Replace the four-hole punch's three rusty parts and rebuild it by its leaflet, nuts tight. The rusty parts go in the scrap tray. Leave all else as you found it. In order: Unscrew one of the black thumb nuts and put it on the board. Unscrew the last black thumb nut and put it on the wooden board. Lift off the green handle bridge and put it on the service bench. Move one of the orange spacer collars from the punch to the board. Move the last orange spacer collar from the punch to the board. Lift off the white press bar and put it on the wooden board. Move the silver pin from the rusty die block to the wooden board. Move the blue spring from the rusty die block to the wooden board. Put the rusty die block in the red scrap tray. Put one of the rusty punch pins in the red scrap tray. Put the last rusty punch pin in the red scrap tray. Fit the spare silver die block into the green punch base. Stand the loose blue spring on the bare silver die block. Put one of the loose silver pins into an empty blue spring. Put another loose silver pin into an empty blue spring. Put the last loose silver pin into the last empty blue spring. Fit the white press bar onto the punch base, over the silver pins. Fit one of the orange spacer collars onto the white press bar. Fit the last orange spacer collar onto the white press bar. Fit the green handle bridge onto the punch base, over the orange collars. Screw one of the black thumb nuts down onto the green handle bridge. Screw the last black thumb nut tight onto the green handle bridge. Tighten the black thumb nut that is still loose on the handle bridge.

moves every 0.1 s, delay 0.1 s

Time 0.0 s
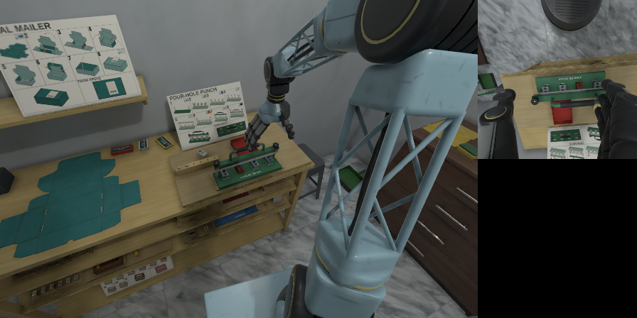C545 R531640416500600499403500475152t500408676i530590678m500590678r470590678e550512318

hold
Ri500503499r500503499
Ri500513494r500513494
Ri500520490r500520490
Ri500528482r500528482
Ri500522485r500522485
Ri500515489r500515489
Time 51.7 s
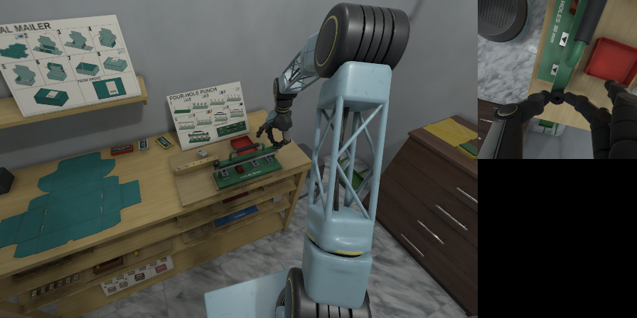C545 R545670445500600500426500568022t500476676i530595676m500522678r470595676e552533351

R500500500500454500500
R500499500500466500500
R500497500500486500500
hold
hold
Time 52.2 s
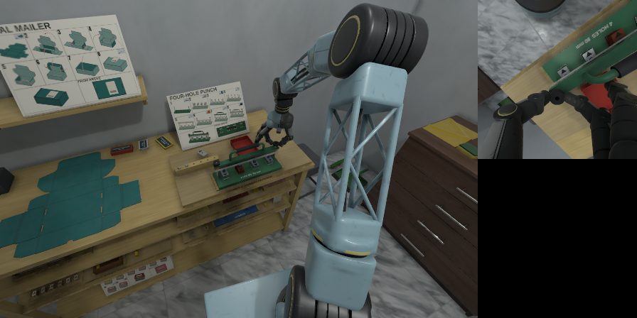C545 R545669445500600500403500526022t500476676i530595677m500522678r470595677e558533351

hold
R500497500500500500500
R500495500
R500493500
R500492500
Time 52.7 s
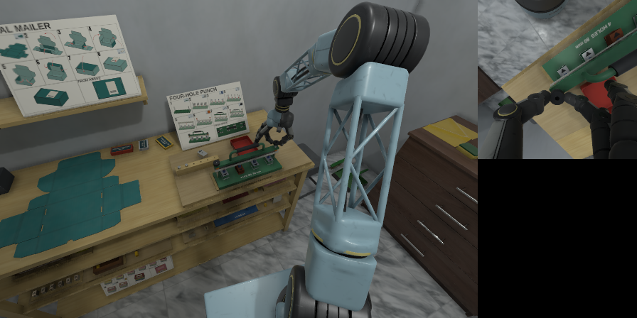C545 R545667445500600500403500526022t500476676i530595677m500522678r470595677e557533350

R504491504
R509492507500502500500
R511499509500507500500
R510506509500513500500
R510509509500517500500
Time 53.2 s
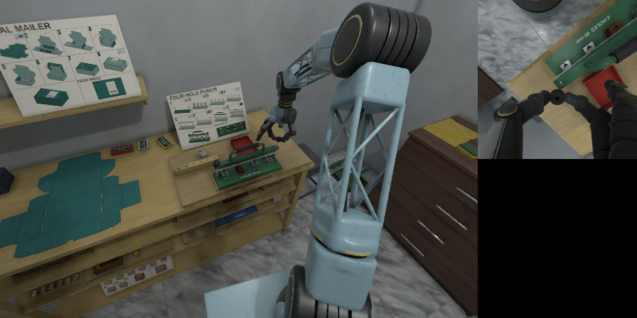C545 R549666449500600500407500536022t500476676i530595677m500522678r470595677e558534352

R511509509500518500500
R510508509500517500500
R510509509500517500500
R509510508500517500500
R509511508501517500500
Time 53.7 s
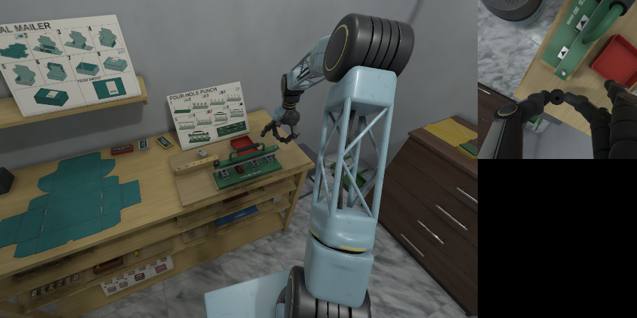C545 R554671453500600499424500565022t500476676i530595677m500521678r470595677e557538357

R508513507501517500500
R506513506500517500500
R505514504500517500500
R503516503500517500500
R502518501500516500500
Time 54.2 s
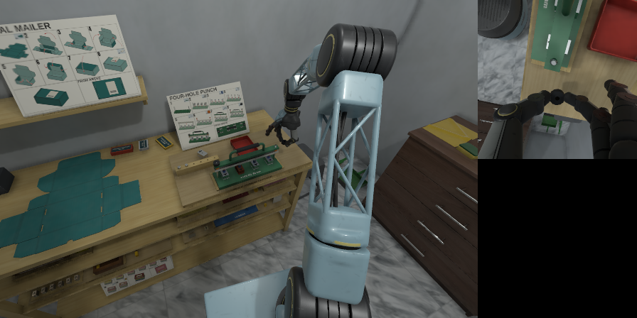C545 R558679456500600499449500586022t500476676i530595677m500521678r470595677e555543362

R501523501501514500500
R501533500501508500500
R500539500
R500535500
R500523500
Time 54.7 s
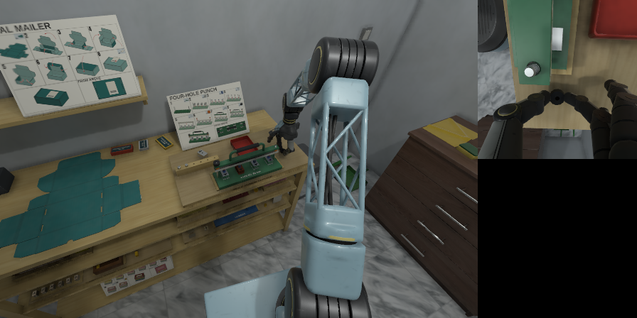C545 R558696456500600500461500592022t500476676i530595677m500521678r470595677e554551369

R500510500
hold
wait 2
R500501500t500509497m500487496
Rt500503499m500495499
Rt500499500m500501500
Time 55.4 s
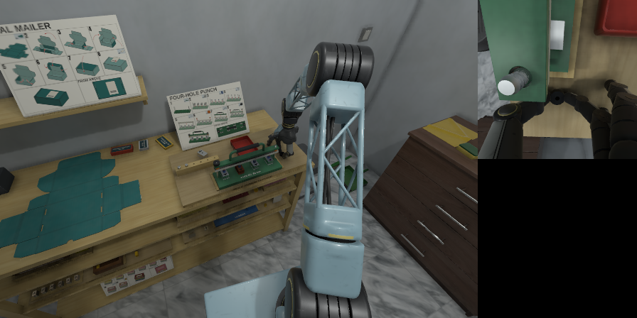C545 R558699457500600500461500592023t500476676i530595677m500522678r470595677e554552370

hold
Rt500499500m500500499
Rt500498500m500500499
R500499499t500496500m500502499
R500495499t500491500i500510495m500506500r500510495
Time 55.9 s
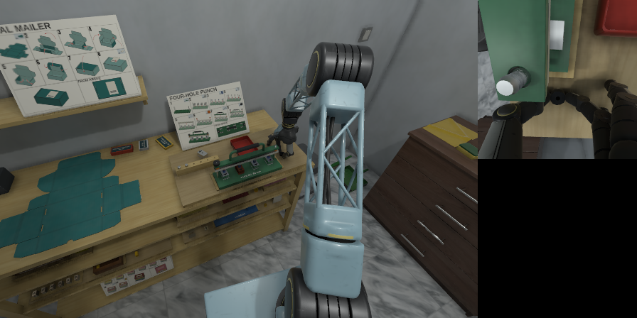C545 R558699457500600500461500592027t500474676i530595677m500525678r470595677e554552370

R500486500i500517491r500517491
R500477500t500496500i500517490m500504500r500518489
R500464500i500514490m500501500r500515490
R500453500i500510492r500512491
R500446500i500512490r500511491
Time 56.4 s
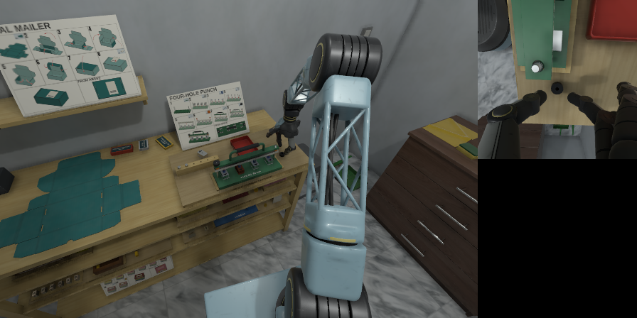C545 R558683457500600501461499592038t500468676i530615664m500530678r470617664e553544363

R500446500r500508493
R495448498i500506495
R488452494499501500500
R473467486499503500500
R459484479499506500500
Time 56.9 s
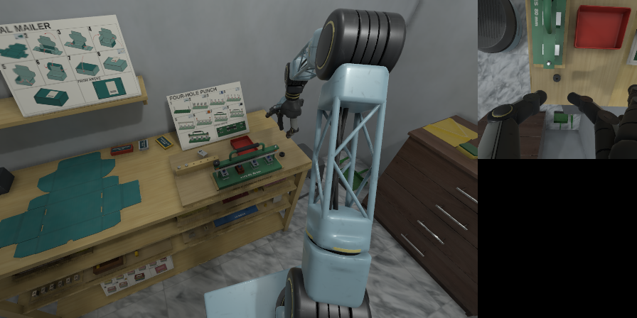C545 R552657454500600501463499593038t500468676i530624657m500530678r470624657e549532352

R452494476499511500500
R451497476499514500500
R452498475499515500500
R452498475500515500500
R452497475500515500500
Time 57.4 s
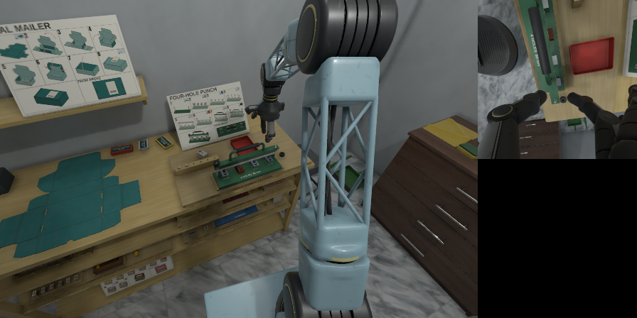C545 R526655440500600501487499599038t500468676i530624657m500530678r470624657e536525342

R452498475499515501500
R451498475499514501500
R452498475500514500500
R452497475500515500500
R451498476499515500500
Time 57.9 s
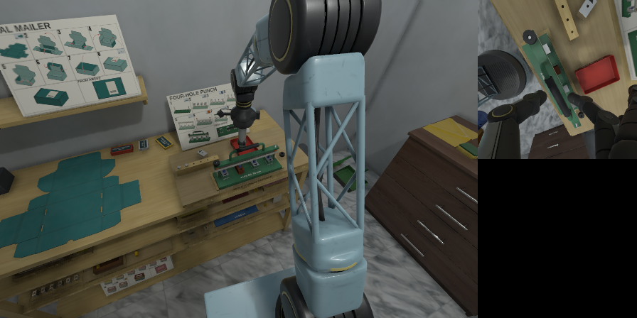C545 R499654427500600501516499599038t500468676i530624657m500530678r470624657e523521333

R452499475499515501500
R453500476500514501500
R461512479500514500500
R470526485499513500500
R483529493499508501500
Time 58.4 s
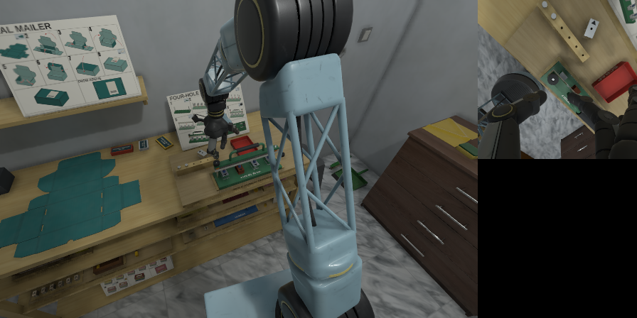C545 R476659416501600500543500590038t500468676i530624657m500530678r470624657e512521330

R495522497500504501500
R501512499
hold
hold
hold
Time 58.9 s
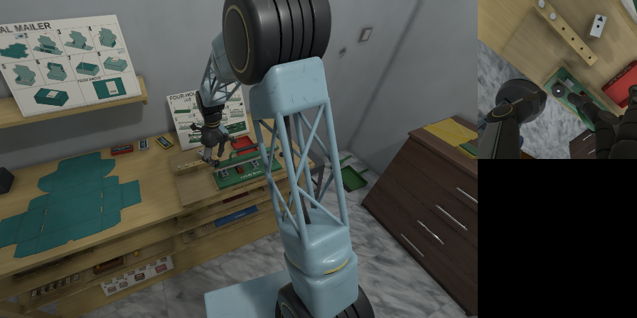C545 R475665415500600500546500589038t500468676i530624657m500530678r470624657e510523332

hold
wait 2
R500506501500501500500e501502506
R500513502500502500500t500503499i500499501m500495499r500499501
R501515502500502500500t500501500i500501500m500499500r500501500
R500513500t500502500i500500501m500498500r500500501
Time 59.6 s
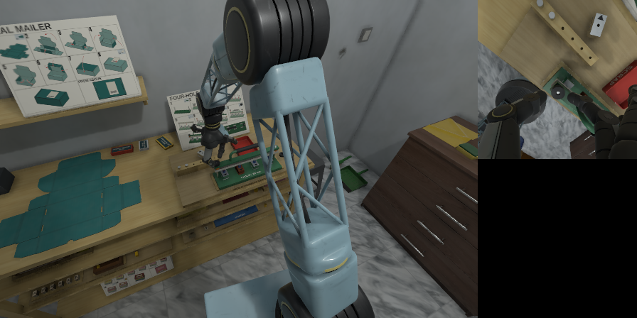C545 R475669415500600500547500588035t500469675i530624657m500528677r470624657e510525335

R500507499t500506499i500495504m500492498r500495504
Rt500499500i500499500m500501500r500499500
Rt500504499i500499501m500494499r500499501
Rt500499501i500504497m500503501r500503497
Rt500499501
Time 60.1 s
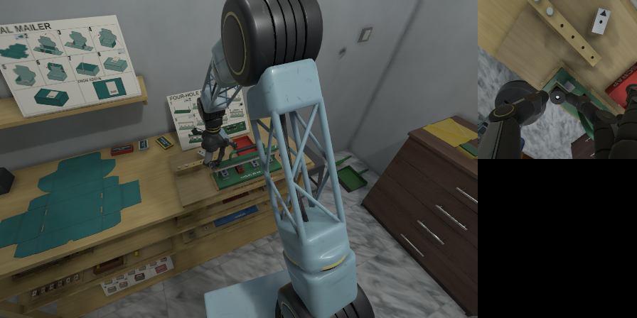C545 R475672415500600500548500588030t500472675i530623658m500525677r470623658e509525336

Ri500501499m500504501
hold
Rt500502500m500499501
Rt500505500m500496500r500501500
Rm500495500
Rt500505500m500495500
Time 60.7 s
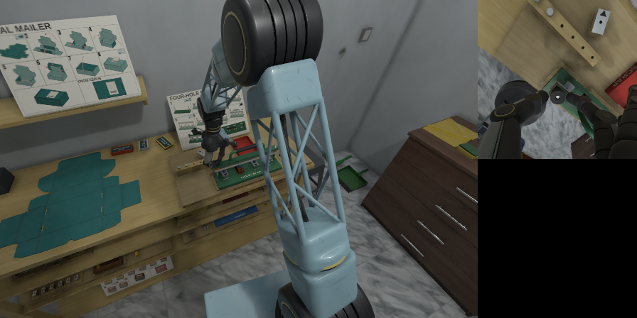C545 R475672415500600500548500588029t500473676i530625657m500526678r470625656e509525336

Rt500501500m500498500
Rt500510497i500496503m500485495r500497503
Rt500518493i500493506m500472488r500494505
Rt500523490i500493506m500465483r500491508
R500500501i500492506r500492507
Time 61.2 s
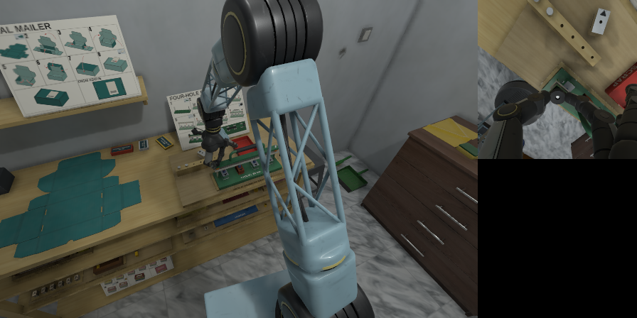C545 R475672415500600500548500588023t500476675i530619662m500522677r470620661e509525336

Rt500523490i500492506m500465484r500492506
Ri500492506m500466484r500492506
Ri500492505r500494504
R500499500500499500500i500492505r500498501
R500499500500493500500i500492505
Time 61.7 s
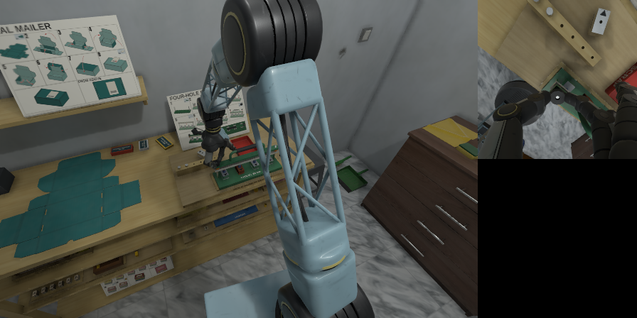C545 R475672415500600500547500588022t500477675i530607670m500522677r470606672e509525336

R500499500500487500500i500492505
R500499500500484500500i500492504
R500499500500482500500
R500499500500479500500
R500499500500473500500i500497501r500505497
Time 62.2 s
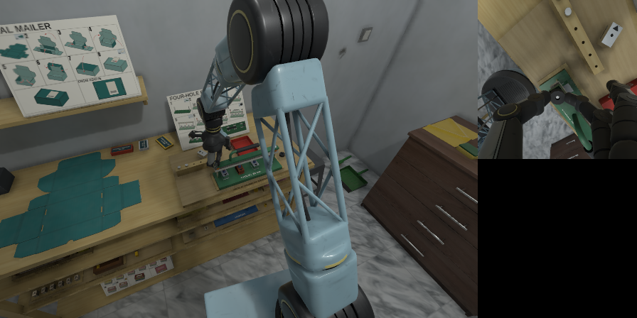C545 R475672415500600500517500598022t500477675i530597675m500522677r470603673e512525337

R500499500500464500500
R500499500500456500500
R500499500500454500500
R500499500500453500500
R500499500500453500500
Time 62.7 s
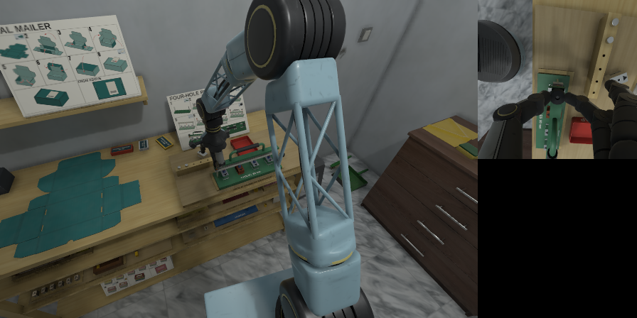C545 R475672415500600500441500581022t500477675i530595676m500522677r470608670e520526341

R500499500500459500500
R500499500500477500500
hold
hold
hold
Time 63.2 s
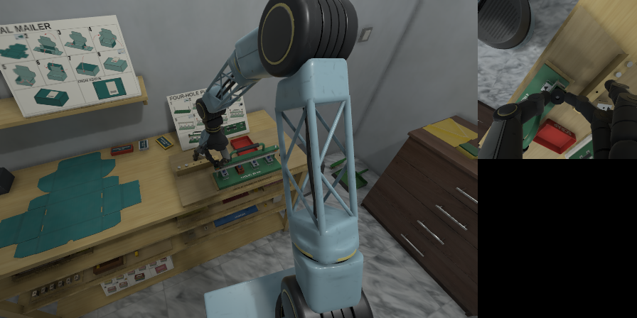C545 R475672415500600500415500553022t500477675i530595676m500522677r470608670e524527343

hold
R500497500t500521492m500469487
R500496500t500509497m500485495
R500496500500503500500t500499500m500499500
R500497500500509500500m500500499
R500497500500524500500m500500499
R500498500500539500500t500500499m500500499
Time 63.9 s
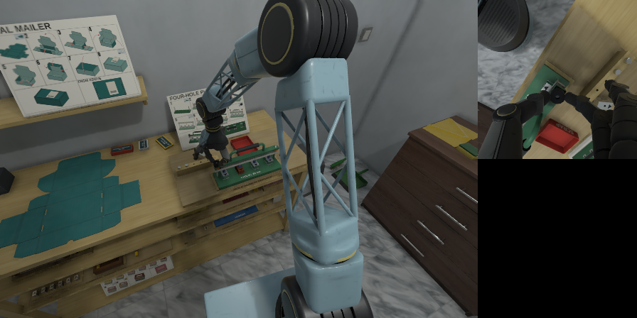C545 R475671415500600500421500562026t500475676i530595676m500524678r470608670e523526342

R499500500500547500500t500498500m500502500
R500501500500548500500t500497500m500503500
R500501500500548500500
R500500499500548500500m500501500
R500500499500547500500t500499500i500507497r500504497
